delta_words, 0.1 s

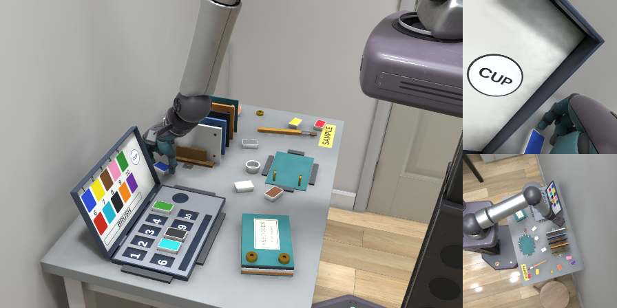R -141 682 1000, 8 99 9, -78 0 62, 34, tips 15 14 125, 15 81 126, 7 44 74, -10 40 66, -22 39 60. Base. Camera 705, 2 54 84, 100 -4 0

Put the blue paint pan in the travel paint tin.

R down 4 tipaway 0 open 1t500500500i500500500m500500500r500500500l500500499 B500500500
